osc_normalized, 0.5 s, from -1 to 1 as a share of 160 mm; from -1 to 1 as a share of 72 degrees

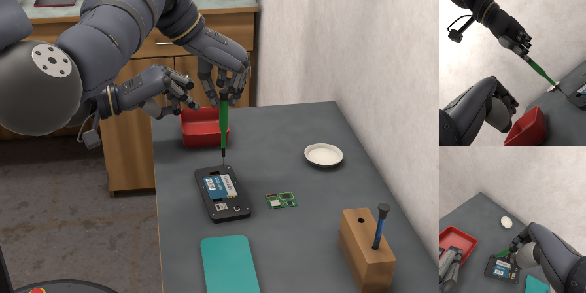R 455 -38 1027, -1 0 -100, 99 17 -1, 3, tips 15 35 125, 15 61 125, 7 45 62, -10 43 56, -22 42 51. L 394 51 963, 78 31 -54, -55 -5 -83, 0, tips 21 -44 80, 18 -46 124, 6 -43 74, -10 -40 66, -22 -39 59. Base. Camera 509 -868 1489, -6 83 -56, 100 7 -1

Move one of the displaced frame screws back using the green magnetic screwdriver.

[0.000, 0.000, 0.000, 0.000, 0.000, 0.000, 1.00, 0.000, 0.000, 0.000, 0.000, 0.000, 0.000, 0.000, 0.000, 0.000, 0.000, 0.000, 0.000, 0.000, 0.000, 0.000, 0.000, 0.000, 0.000, 0.000, 0.000, 0.000, 1.00, 0.000, 0.000, 0.000, 0.000, 0.000, 0.000, 0.000, 0.000, 0.000, 0.000, 0.000, 0.000, 0.000, 0.000, 0.000, 0.000, 0.000, 0.000]
